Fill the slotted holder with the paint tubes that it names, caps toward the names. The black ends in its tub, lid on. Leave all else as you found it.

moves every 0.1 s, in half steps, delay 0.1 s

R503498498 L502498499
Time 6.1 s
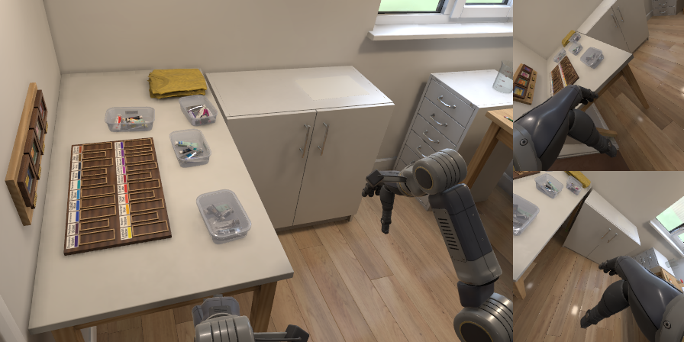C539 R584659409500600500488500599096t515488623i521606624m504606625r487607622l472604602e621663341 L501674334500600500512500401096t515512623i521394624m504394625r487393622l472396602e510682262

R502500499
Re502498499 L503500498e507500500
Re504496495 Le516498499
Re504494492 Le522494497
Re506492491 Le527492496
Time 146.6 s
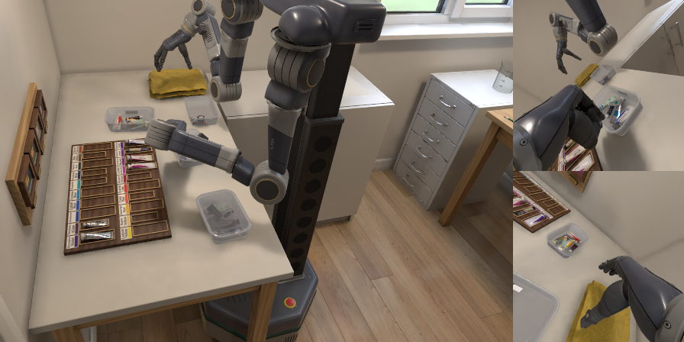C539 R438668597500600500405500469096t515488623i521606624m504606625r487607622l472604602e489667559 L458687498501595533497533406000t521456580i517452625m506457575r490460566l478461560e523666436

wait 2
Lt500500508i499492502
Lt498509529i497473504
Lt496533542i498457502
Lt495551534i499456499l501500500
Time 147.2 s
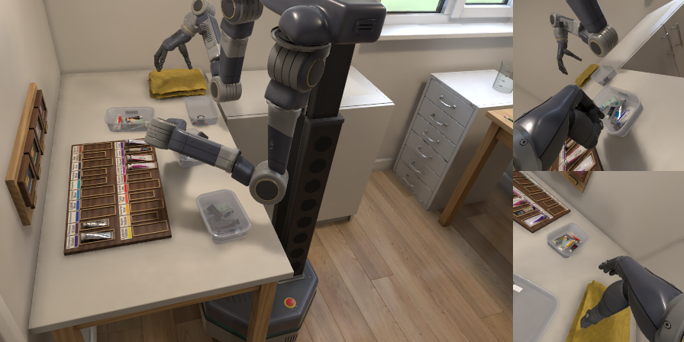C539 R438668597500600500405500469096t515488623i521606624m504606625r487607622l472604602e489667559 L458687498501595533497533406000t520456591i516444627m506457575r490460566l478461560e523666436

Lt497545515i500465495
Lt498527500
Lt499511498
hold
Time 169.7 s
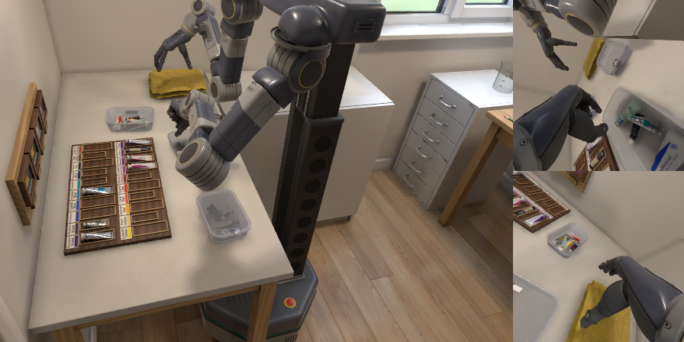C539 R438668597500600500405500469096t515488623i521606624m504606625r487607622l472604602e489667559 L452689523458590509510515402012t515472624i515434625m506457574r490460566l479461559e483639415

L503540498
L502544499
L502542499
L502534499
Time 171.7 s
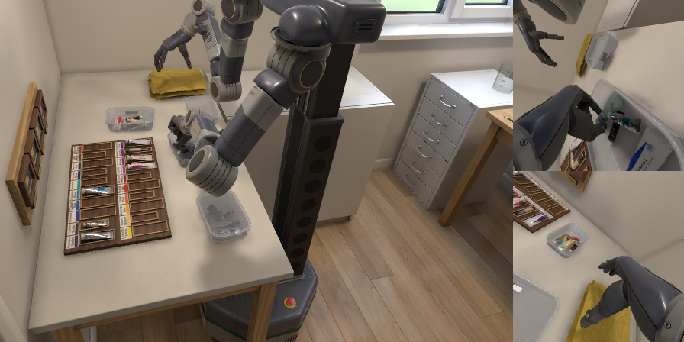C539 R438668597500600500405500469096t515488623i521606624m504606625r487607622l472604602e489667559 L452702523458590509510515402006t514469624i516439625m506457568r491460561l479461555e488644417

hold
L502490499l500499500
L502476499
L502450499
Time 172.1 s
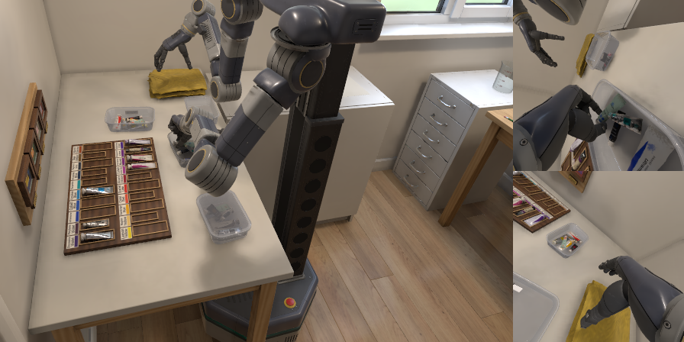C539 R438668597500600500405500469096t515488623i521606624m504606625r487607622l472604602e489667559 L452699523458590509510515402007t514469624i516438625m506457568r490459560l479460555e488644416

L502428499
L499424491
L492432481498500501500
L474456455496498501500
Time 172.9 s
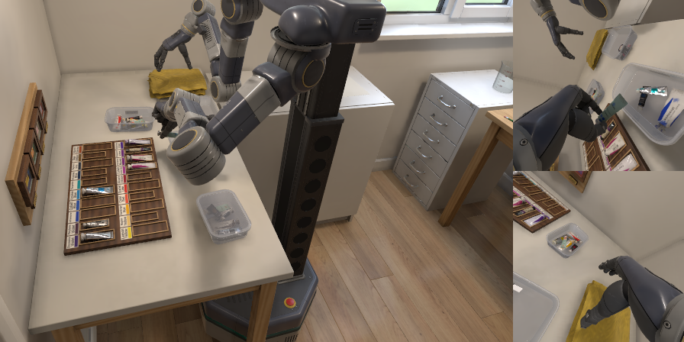C539 R438668597500600500405500469096t515488623i521606624m504606625r487607622l472604602e489666559 L441682506457590505511511401006t514469624i516439625m506457568r490459560l479460555e481625404

L440500401494498499500
L442500404494498499500
L442502407494498499500
L438502404494496502500e444332574
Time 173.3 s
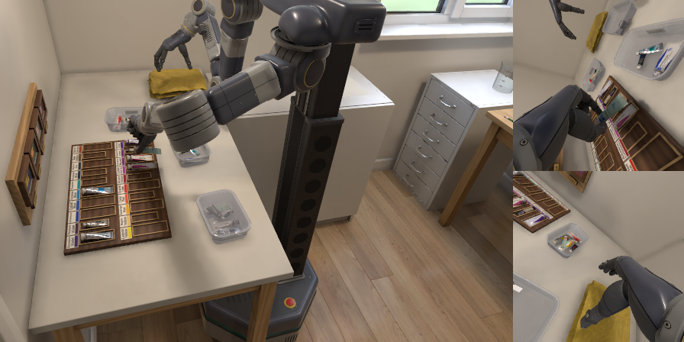C539 R439668597500600500405500469096t515488623i521606624m504606625r487607622l472604602e489666559 L427683481459591501513506401006t514469624i516439625m506457568r490459560l479460555e476590399

L430496400495496503500e459374578
L435506404496498501500e484452537
L443524406494498499500e499514496
L449536407494496499500e504544478
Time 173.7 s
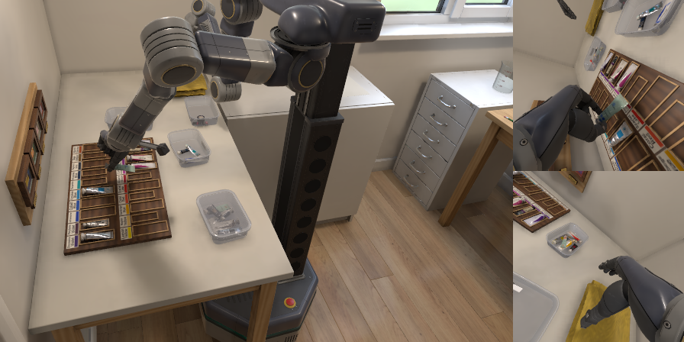C539 R438668598500600500405500469096t515488623i521606624m504606625r487607622l472604602e489667559 L411685460457590496515503401006t514469624i516439625m506457568r490459560l479460555e471576408

L452540412494496499500e504550481
L462534434496498501500e500544490
L478520464e501528494
L493506486e499514498
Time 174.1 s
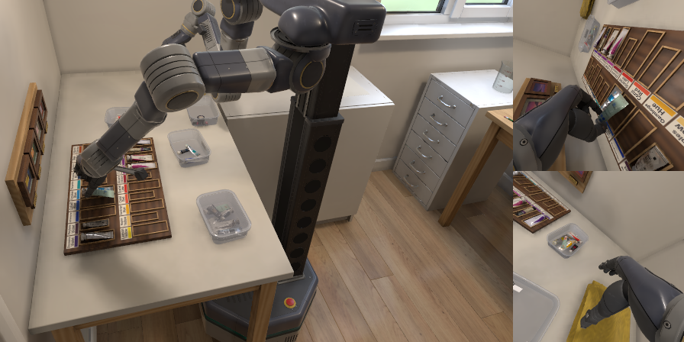C539 R438668597500600500405500469096t515488623i521606624m504606625r487607622l472604602e489666559 L403692445458590493516500401006t515469624i516439625m506457568r490459560l479460555e472585405

Le501508497
hold
hold
hold
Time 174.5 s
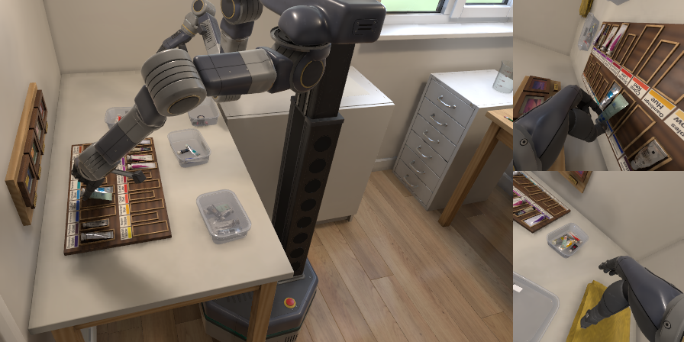C539 R439668597500600500405500469096t515488623i521606624m504606625r487607622l472604602e489667559 L403692445458590493517500401006t515469624i516439625m506457568r490459560l479460555e472586404

L501500502
L502504503497496499500
L502508503497492499500
L502518503e502520496
L501526502500498500500e504534492
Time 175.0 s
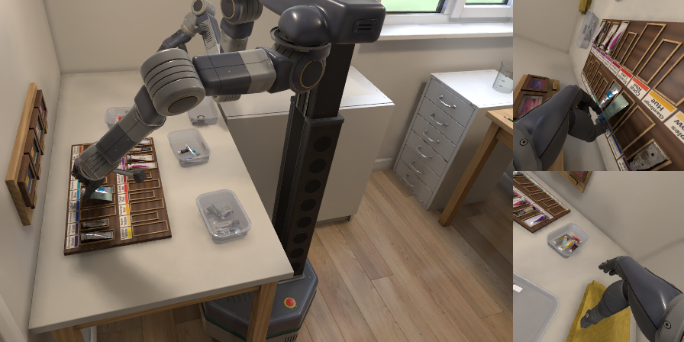C539 R438668597500600500405500469096t515488623i521606624m504606625r487607622l472604602e489666559 L402694445458590490520498402006t515469624i516439625m506457568r490459560l479460555e472588404

L502522499e504532492
L502512499e502518496
L502504499e502510499
Lt499497500i500503500r500500501
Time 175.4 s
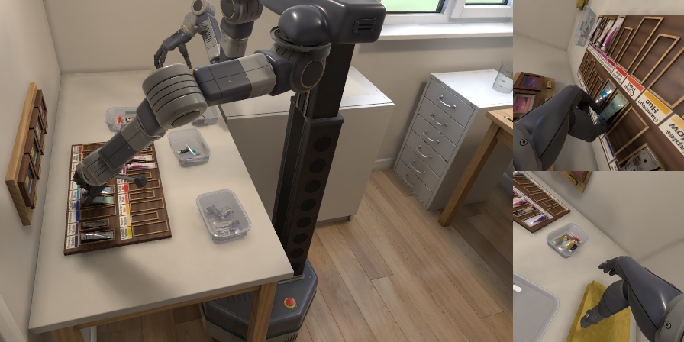C539 R438668597500600500405500469096t515488623i521606624m504606625r487607622l472604602e489666559 L402698445458590490520498402006t515469624i516439625m506457568r490459560l479460555e472592403

Lt500499500i500501500r500500501
Lt500501500i500499500r500500499
Lt501502500i500498500r500500499
Lt500503500i500496500
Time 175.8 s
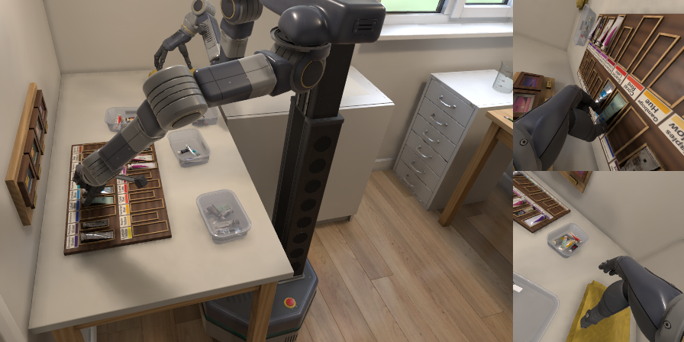C539 R438668597500600500405500469096t515488623i521606624m504606625r487607622l472604602e489667559 L402698445458590490520498402008t514470624i516438625m506457568r490459560l479459555e473593403

Li500496500m500500502r500500502l500500501
Lt500503500i499496500m500499503r500500503l500500502
Lm500499504r500499503
Lm500499503r500500502l500500502
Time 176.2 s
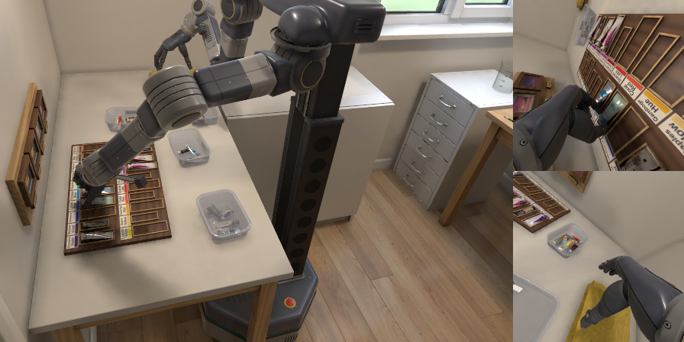C539 R438668597500600500405500469096t515488623i521606624m504606625r487607622l472604602e489667559 L402698445458590490520498402014t514473624i515433625m506456570r490459562l478460556e473592403

Lt501501500r500500502
Lm500500502r500500502l500500502
Lr500500502
Ll500501501
L503498501m500500501r500501501
L503488501r500501501
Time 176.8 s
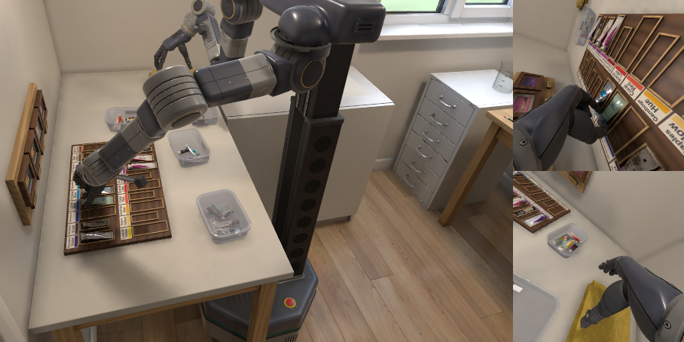C539 R438668597500600500405500469096t515488623i521606624m504606625r487607622l472604602e489667559 L402698445458590490520498402015t515474624i515432625m507456573r490459565l478460559e473592403

L504472502500498500500l501501501
L510448508499492498500e508452494
L522432519499482496500
L541442540499464491500
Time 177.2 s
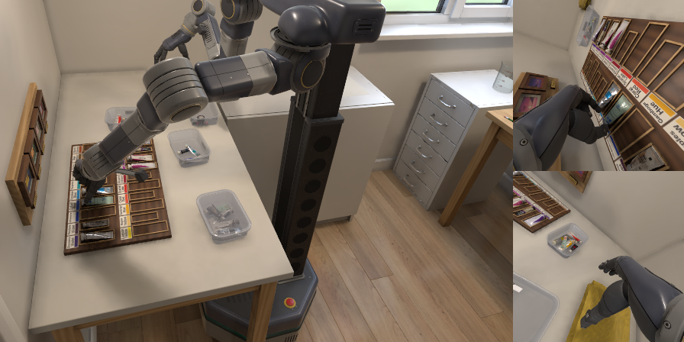C539 R438668597500600500405500469096t515488623i521606624m504606625r487607622l472604602e489666559 L404690446460591487525498403015t515474624i515432625m507456574r490460566l479461560e474582402

L562464560498446487500
L574484571502434484500
L580494572503428483500e482502524
L583500569505426482500e487552499
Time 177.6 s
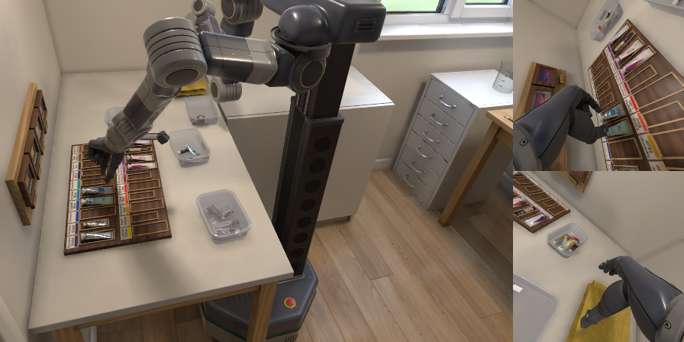C539 R439668597500600500405500469096t515488623i521606624m504606625r487607622l472604602e489666559 L418683459477594475562494422015t515474624i515432625m507456574r490460566l479461560e471574409

L586502567507426481500e482572502
L583500565508428483500e472566526
L581498566510428486500e465556545
L582498568511426488500e465558555
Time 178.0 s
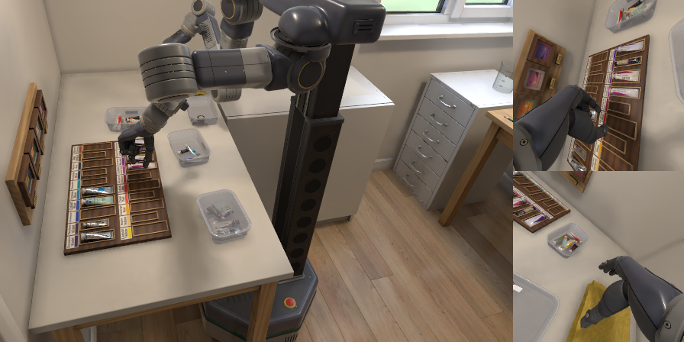C539 R438668597500600500405500469096t515488623i521606624m504606625r487607622l472604602e489666559 L437684474505597476593487465015t515474624i515432625m507456574r490460566l479461560e466588413

L584500567512426489500e470566559
L584500564516426492500e477568559
L583500562515428494500e482568563
L578508558515432497500e489572566
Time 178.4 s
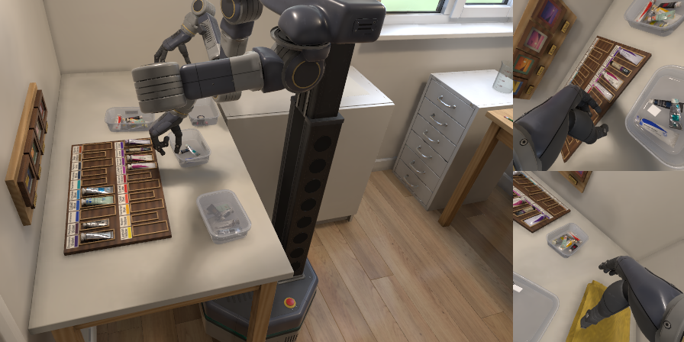C539 R438668597500600500405500469096t515488623i521606624m504606625r487607622l472604602e489666559 L455684490521598495596480518015t515474624i515432625m507456574r490460566l479461560e461603426

L571518551514440500500e496568558
L550518534512458499500e502550539
L527514518506478498500
L511508505502492499500
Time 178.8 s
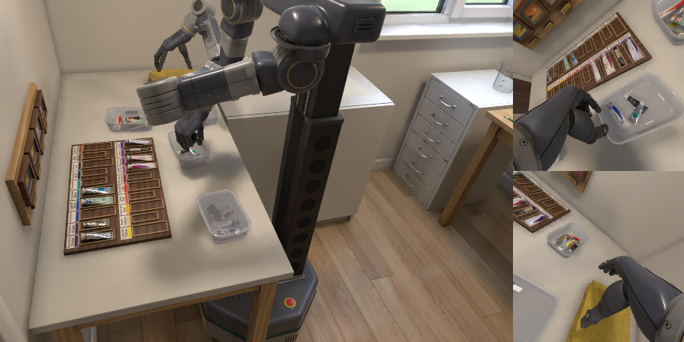C539 R439668597500600500405500469096t515488623i521606624m504606625r487607622l472604602e489667559 L468687500521597512583476550015t515474624i515432625m507456574r490460566l479461560e460614436

hold
hold
hold
hold
L495502496501500502500
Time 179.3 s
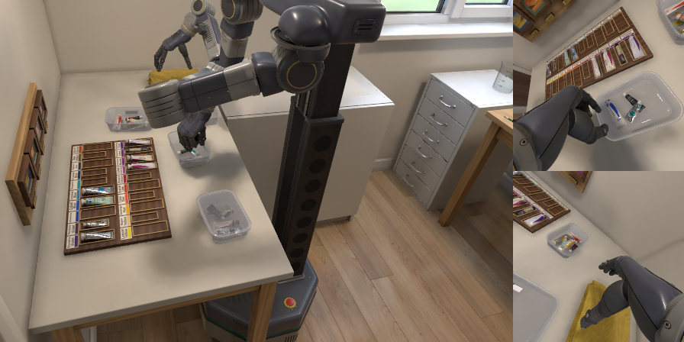C539 R438668597500600500405500469096t515488623i521606624m504606625r487607622l472604602e489667559 L469688501521597513582476552015t515474624i515432625m507456574r490460566l479461560e460615436

L488508493
L492520496
L499532498
L502536499
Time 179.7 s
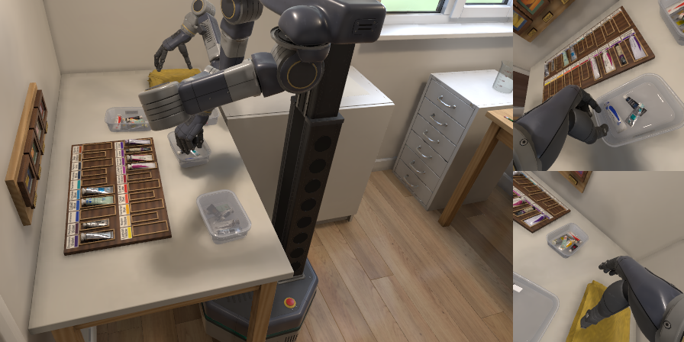C539 R438668597500600500405500469096t515488623i521606624m504606625r487607622l472604602e489667559 L467692500520597513582476552015t515474624i515432625m507456574r490460566l479461560e461617435

L503534498e503510505
L503524498
L501512502
L496504508
